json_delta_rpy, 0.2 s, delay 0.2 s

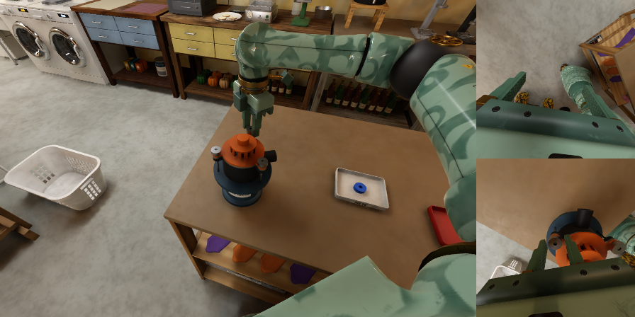R 517 -236 204, -1 0 -100, -99 -13 1, 35. L 404 402 358, 0 0 -100, 0 -100 0, 110. Base. Head -23 48. Camera 122 -31 573, 61 -26 -74, -39 -92 0

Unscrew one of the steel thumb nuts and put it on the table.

{"right": {"position": {"x": -0.7, "y": 0.4, "z": -0.7}, "rotation": {"roll": -0.1, "pitch": 0.0, "yaw": -25.9}}}
